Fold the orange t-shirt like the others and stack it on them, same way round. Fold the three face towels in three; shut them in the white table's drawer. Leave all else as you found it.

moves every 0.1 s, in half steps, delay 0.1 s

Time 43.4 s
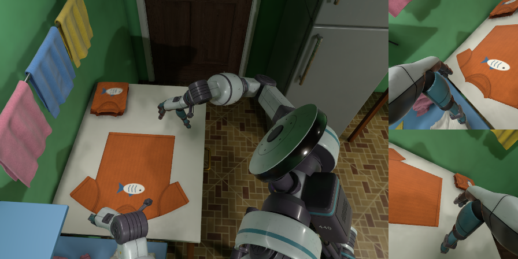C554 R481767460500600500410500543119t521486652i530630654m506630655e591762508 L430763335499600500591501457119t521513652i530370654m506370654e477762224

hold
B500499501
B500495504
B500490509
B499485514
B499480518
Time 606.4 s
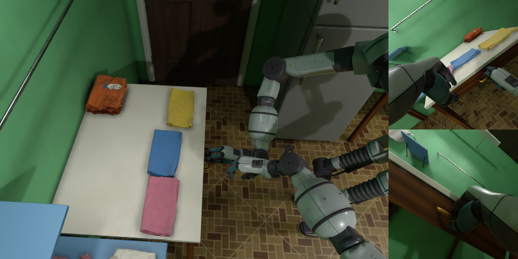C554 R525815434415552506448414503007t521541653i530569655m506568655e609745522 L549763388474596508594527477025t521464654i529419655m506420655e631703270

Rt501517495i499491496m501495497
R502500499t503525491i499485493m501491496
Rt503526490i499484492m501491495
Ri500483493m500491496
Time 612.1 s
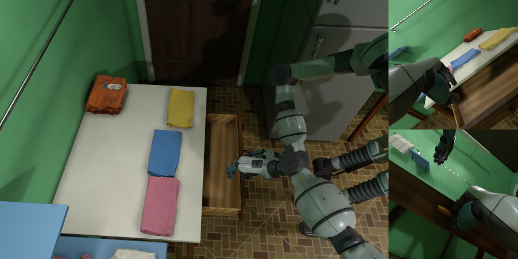C554 R575815431415552506448414504000t522549651i531565653m506563653e626762530 L548763388474596508594527477025t521464654i529419655m506420655e631703270

R518496497
R518496497
R518496497
R516496498
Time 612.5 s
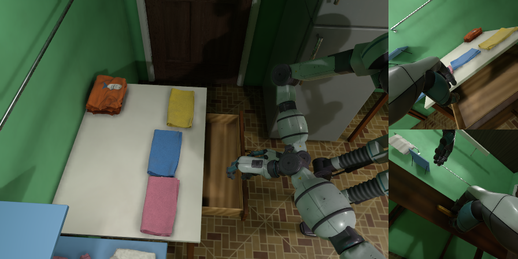C554 R577815430415552506448415504000t522549651i531565653m506563653e627762530 L548763388474596508594527477025t521464654i529419655m506420655e631703270

R516496498
R518496497
R518496497
R518494497
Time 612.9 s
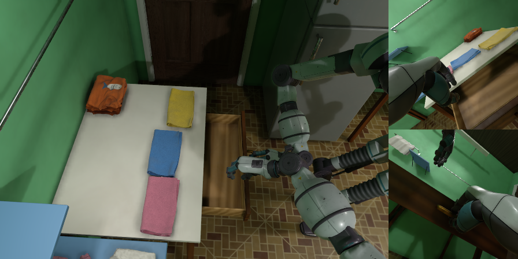C554 R579815430415552506448415504000t522549651i531565653m506563653e628763530 L548763388474596508594527477025t521464654i529419655m506420655e631703270

R518494497
R518496497
R518496497
R518496497500498500500
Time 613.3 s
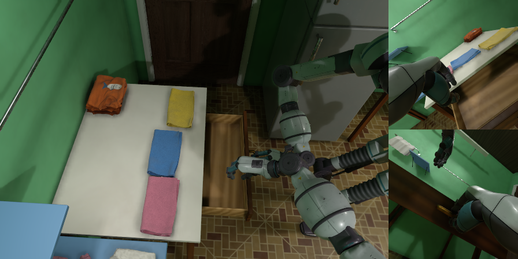C554 R582815430415552506448414504000t522549651i531565653m506563652e629764530 L548763388474596508594527477025t521464654i529419655m506420655e631703270

R518496497
R518496497
R518496497
R516496498
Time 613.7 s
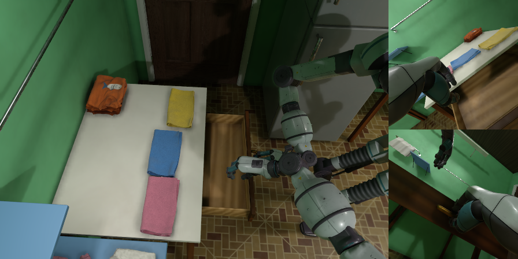C554 R585815430415552506448415503000t522550651i531565653m506563652e630765531 L548763388474596508594527477025t521464654i529419655m506420655e631703270

R516496498
R516496498
R518496497
R518496497
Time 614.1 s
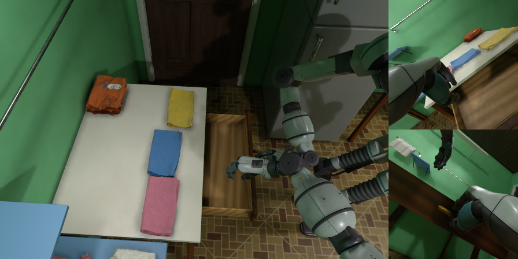C554 R587815430415552506448415503000t522550651i531565653m506563652e631766531 L548763388474596508594527477025t521464654i529419655m506420655e631703270

R518496497
R518496497
R518496497
R518496497
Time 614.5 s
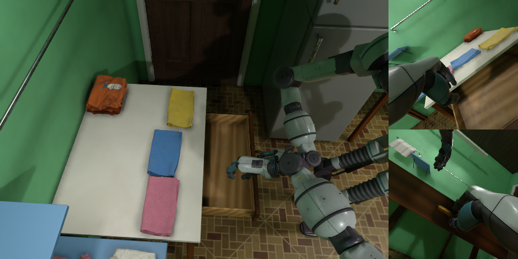C554 R590815429415552506448415504000t522550651i531565653m506563652e632767531 L548763388474596508594527477025t521464654i529419655m506420655e631703270

R516496498
R516496498
R518496497
R518496497
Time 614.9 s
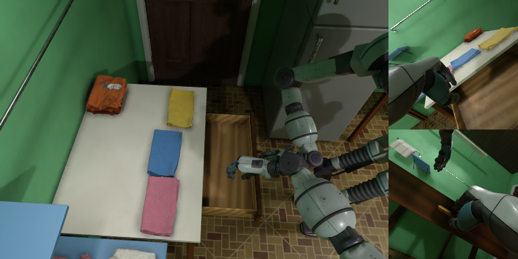C554 R592815429415552506448415504000t522550651i531565653m506563652e633768531 L548763388474596508594527477025t521464654i529419655m506420655e631703270

R518496497
R518496497
R518496497
R518496497
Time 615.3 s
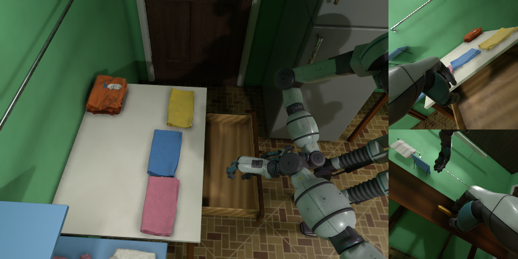C554 R594815429415552506448415503000t522550651i531565653m506562652e634768531 L548763388474596508594527477025t521464654i529419655m506420655e631703270

R516496498
R516496498
hold
hold
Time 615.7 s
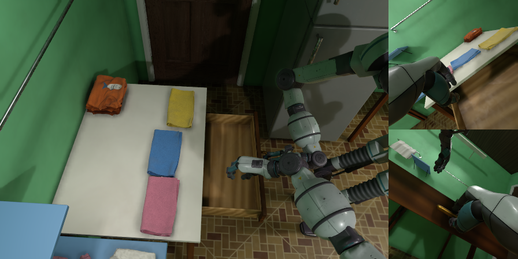C554 R597815429415552506448415504000t522550651i531565653m506562652e635769531 L548763388474596508594527477025t521464654i529419655m506420655e631703270

hold
R500500500
hold
hold
hold
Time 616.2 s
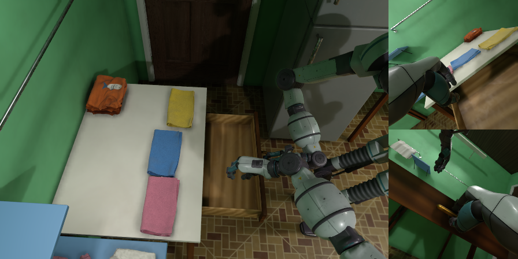C554 R596816429415552506448415503000t522551651i531564653m506561652e635770531 L549763388474596508594527477025t521464654i529419655m506420655e631703270

R500500500
hold
Rt503520492
Rt503519492
Rt502517493i499488495
Rt501508497i500495498m500499500
Rt499498499i500502500m500501500
Rt499498500
Rt499498500i500502501
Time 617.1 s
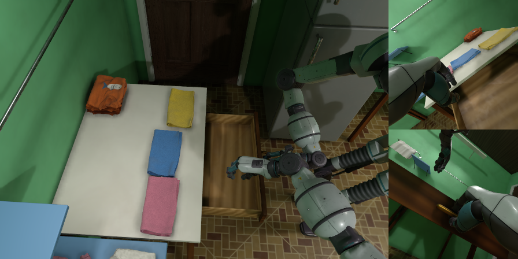C554 R596816429415552506448414504000t521550651i531566653m506561652e635770531 L549763388474596508594527477025t521464654i529419655m506420655e631703270

Rt500498500i500502500m500501500
Ri500502500m500502500
Rt500495500i500506500m500507500
Rt500489501i500510501m500516501
Rt500485502i500513501m500515502
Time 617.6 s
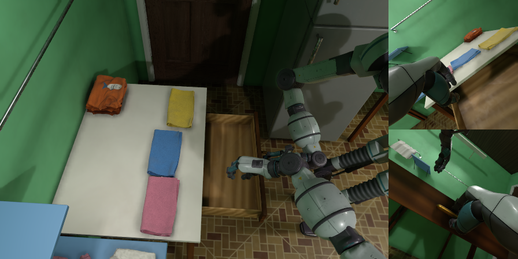C554 R596816429415552506448414503003t521545651i531571653m506567652e635770531 L549763388474596508594527477025t521464654i529419655m506420655e631703270

Rt500485502i499514501m500516502
Rt501488502i499511501m500512502
Rt501494501i499507500
hold
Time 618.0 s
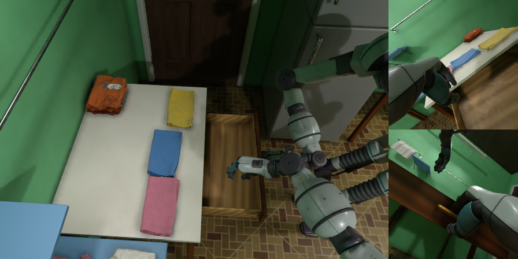C554 R596816429415552506448415503034t521530653i530584654m506585654e635770531 L549763388474596508594527477025t521464654i529419655m506420655e631703270

Ri500504500m500503500
Ri500504501
hold
Ri500504501m500503501
Ri500505501
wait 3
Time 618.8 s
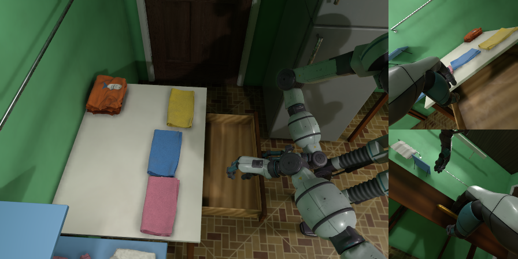C554 R597816429415552506448415503041t522527653i530588654m506589654e636770531 L549763388474596508594527477025t521464654i529419655m506420655e631703270

Ri500506501
hold
Ri500506500
hold
hold
Ri500506501
hold
Ri500505501
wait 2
R506490498499500498500e510504508
R520478497500500494500e529512517
R528472497499502490500m500499500e545518523
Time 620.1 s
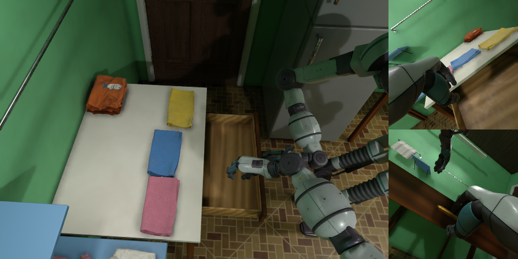C554 R599814429416554506447416503044t522527653i530593655m506590655e638771532 L548763388474596508594527477025t521464654i529419655m506420655e631703270

R531474498499502488500i500497500e549520522
R522482498500500492500i500496500e538514517
R510492499i500496500e519508509
hold
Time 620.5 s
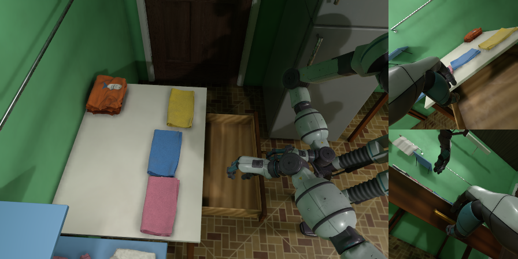C554 R603810428419559506441419504042t522527653i530590655m506589655e646774535 L549763388474596508594527477025t521464654i529419655m506420655e631703270

hold
R498498501499500498500 Li500501500m500501500
R500484500498500494500e513500511 L497500495t500503500i500498500m500497500
R498466499499498488500e531502523 L489500490t500506500i500494500m500493500
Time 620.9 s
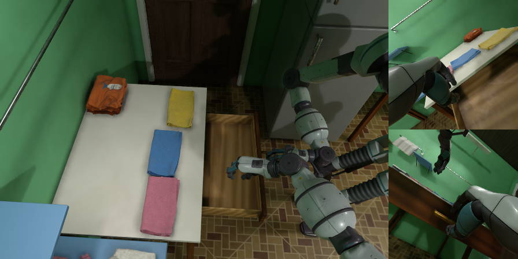C554 R603809428420560506440420504041t522527653i530589655m506589655e647774536 L548763387474596508594527477025t521465654i529419655m506419655e631703270

R494446500499496480500e542502532 L483500484t500508500i500492500m500492500
R486432502498494476500e525492533 L478500479
R479422499497492474500e493476527 L469500471
R468418496497490474500e466464519 L464502464
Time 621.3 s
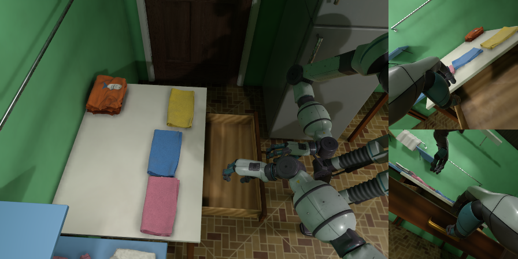C554 R601796428431573503427431502041t522527653i530589655m506589655e651772542 L544763383474596507594527477040t521472654i529412655m506412655e633702269

R457422493500490475500e452458513 L464502464501502498500
R447430489503488479500e444456507 L466500466501506498500
R440438485504488482500e440456500 L467498469499508498500
R435444482504488484500e441456495 L468500471499506498500
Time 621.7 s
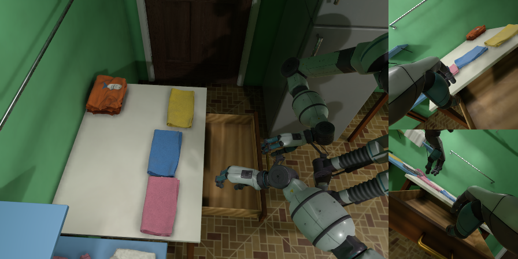C554 R591782426444583499417444495041t522527653i530589655m506589655e639763544 L536764376476597508593525474041t521473654i529411655m506412655e635699267

R430450479502490485500e442456491 L468500471499506496500
R425456476502490485500e445456488 L467500469501506496500
R423464475502492485500e448460483 L465500470501506496500
R422468473503494487500e449464478 L463500471
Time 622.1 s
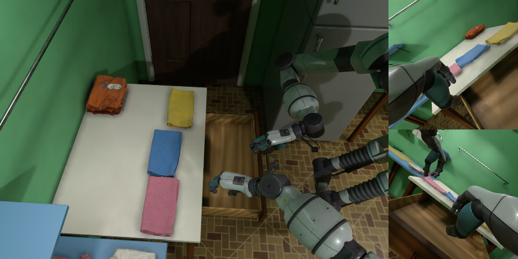C554 R578774422453588497413453488041t522527653i530589655m506589655e630756542 L530764371479597509593523470041t521473654i529411655m506412655e635698267

R422478471501496487500e451472472 L461502471499502498500
R421486469498498486500e454476467 L459500470499500498500
R420490465498500486500e457480462 L456502468499500498500
R422490463497500488500e460482457 L457502470499500498500
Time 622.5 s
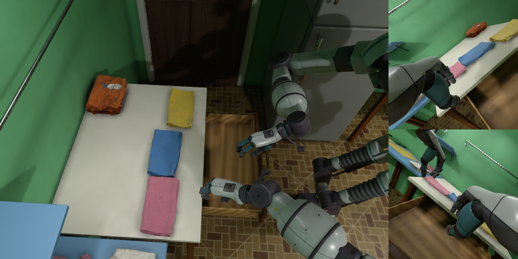C554 R562771415462593497409462486041t522527653i530589655m506589655e620750536 L522764364481598509593521469041t521473654i529411655m506412655e634697267

R423492459497500490500e461484455 L459506472499500498500
R425494460497500490500e462484452 L460506473499500498500
R425492460497500490500e464484450 L460506473501500498500
R425494460497500490500e466484449 L460508473
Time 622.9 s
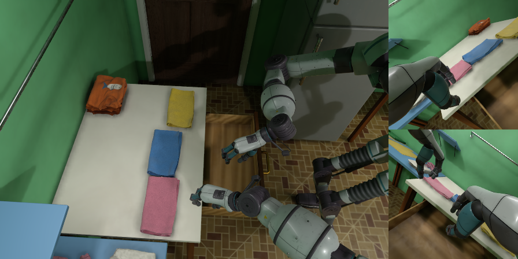C554 R544769406471596496405471486041t522527653i530589655m506589655e609745523 L512765358484598509593518469041t521473654i529411655m506412655e631696269

R423496459498500492500e466484449 L460508475499500498500
R423498460498500492500e468484449 L461508479
R422498463498500492500e472484448 L462508481499498498500
R422500465498500494500e473482447 L462506481
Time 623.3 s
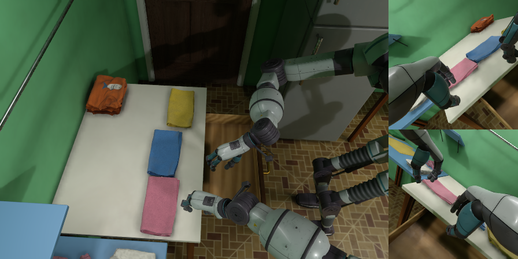C554 R530769398478597496404477486041t522527653i530589655m506589655e603742515 L505767354485598509593517468041t521473654i529411655m506412655e628696271

R421504467499500496500e474482449 L464508483
R421508469499502496500e471470454 L467512484499500498500
R420512472499502496500e473468453 L467512484
R421514474497500497500e478476450 L467512486
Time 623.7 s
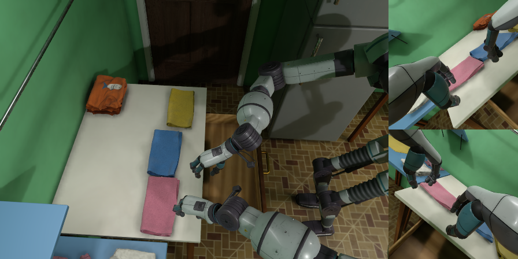C554 R512770390483598495402482487041t522527653i530589655m506589655e596735501 L497769350487599509594515469041t521473654i529411655m506412655e623696275

R427522476497500497500e485488450 L470516489
R432520479 L473512491500500500500
R446518483500500500500 L480510493
R460514488 L486508495
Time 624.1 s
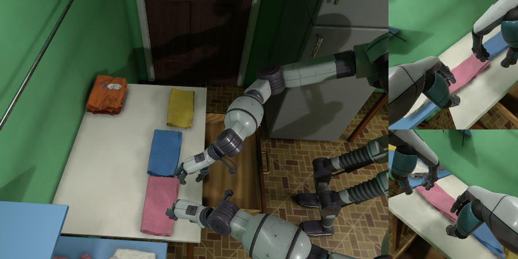C554 R499773386486599494402485487041t522527653i530589655m506589655e593733493 L492772348487599509594515469041t521473654i529411655m506412655e620697277

R478508495 L493504498
hold
hold
hold
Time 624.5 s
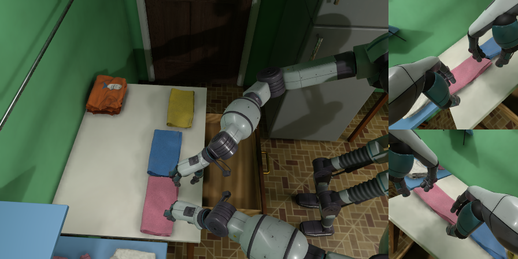C554 R495775385486599494402485487041t522527653i530589655m506589655e592732488 L490772347487599509594515469041t521473654i529411655m506412655e619698278

hold
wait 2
R499502498 L501500498
hold
hold
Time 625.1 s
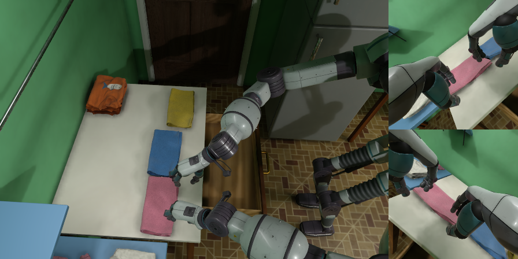C554 R495775385485599495402485487041t522527653i530589655m506589655e592732488 L491772347487599509594515469041t521473654i529411655m506412655e619698278

hold
R494500502 L492502502
R488502501499500498500 L486504502499500498500
R480504501 L478506502
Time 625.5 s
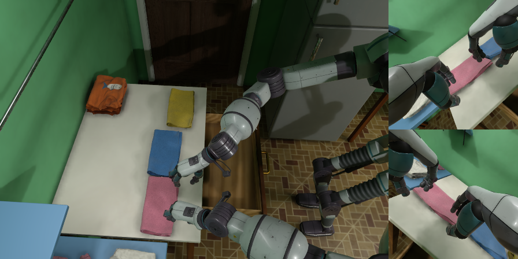C554 R494775384485599495402485487041t522527653i530589655m506589655e592732488 L490773347487599509594515469041t521473654i529411655m506412655e619698278

R476508502499500498500 L471508501499500498500
R474510503499500498500 L470512504499500498500
R473514501499500498500 L469516502498500499500
R473518501499500498500e496492485 L471520501498500499500
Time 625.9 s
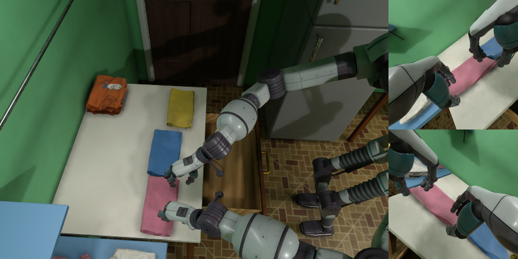C554 R489777385488599494402487487041t522527653i530589655m506589655e592731484 L483775348489599508594513469041t521473654i529411655m506412655e613700283

R476522502499500498500 L473522501499500498500
R480526503499500498500 L476526502499500498500e479506522
R484528502499500498500 L480528501499500498500
R488530501499500498500 L484526502499500498500
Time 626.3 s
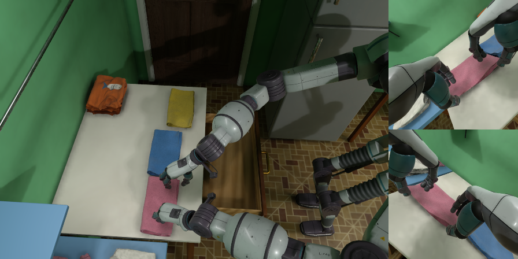C554 R484783385490599494401489487041t522527653i530589655m506589655e591731480 L478781348491599508594511468041t521473654i529411655m506412655e608702288

R490528501 L490526501
R494524502499500498500 L494522500
R496516501 L498518499499500498500
hold
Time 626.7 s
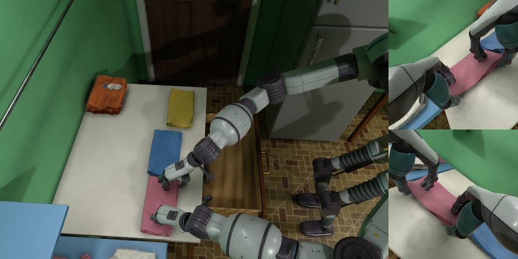C554 R483788385491599494401490487041t522527653i530589655m506589655e592732478 L477785348492599508594510468041t521473654i529411655m506412655e606704291

hold
R500500500 L500500500
hold
R500502500
R500504500 L500504500
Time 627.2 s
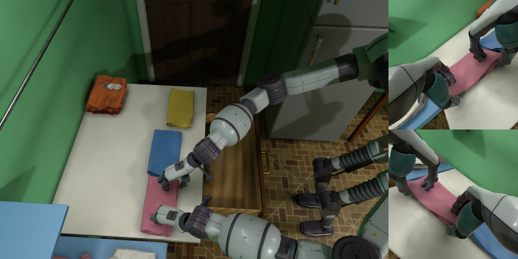C554 R483788385491599494401490487041t522527653i530589655m506589655e592733478 L477786348493599507594509468041t521473654i529411655m506412655e606704291

R500506500 L500506500
R500506500 L500508500
R500506500 L498506501
R499508498 L498508501
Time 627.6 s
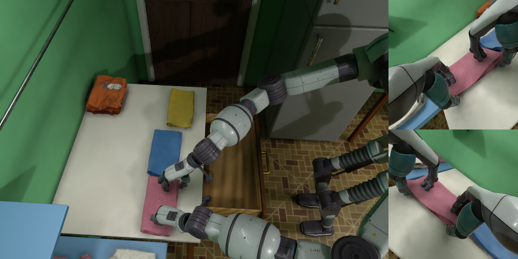C554 R483789385491599494401490487041t522527653i530589655m506589655e592733478 L477787348492599508594510468041t521473654i529411655m506412655e606705291

R498508499
Lm500499500
L500506500500500500500i501500499
R500506500i500500499
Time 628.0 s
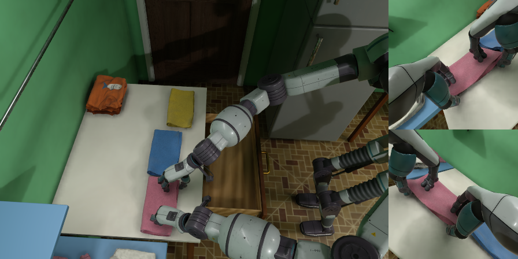C554 R483790385491599494401490487041t522527653i530588655m506588654e592733477 L477787348492599508594510469041t521473654i530412655m506412654e606705291

Li501499499
hold
Lm500498501
Rt500502500m500498500 Lt500497500i500499501m500500501
Rt500505500i500497501m500495500 Lt500494500i500502501m500504501
R498506501t500505500 L500506500t500494500m500505500
